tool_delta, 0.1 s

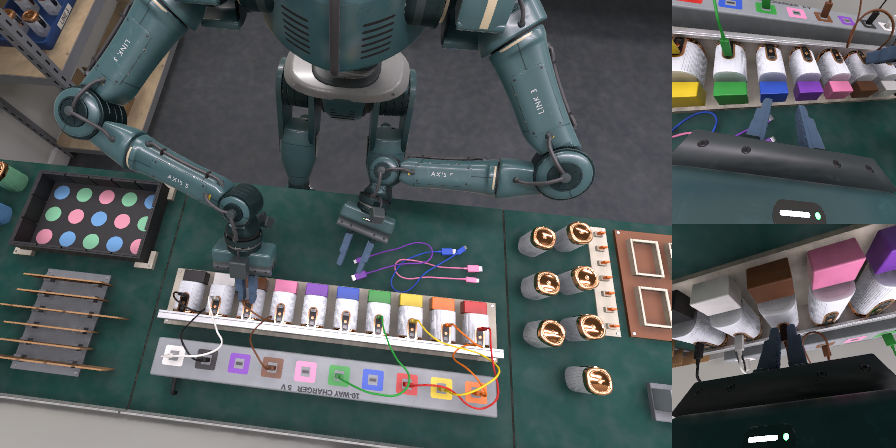R -186 746 116, -8 76 -65, 99 0 -12, 11. L 26 760 188, -34 54 -77, -92 0 40, 34. Base. Camera 825, -1 94 34, 100 1 0

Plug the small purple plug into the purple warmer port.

R510500512500503500490 L500500501500500500500 B500500500
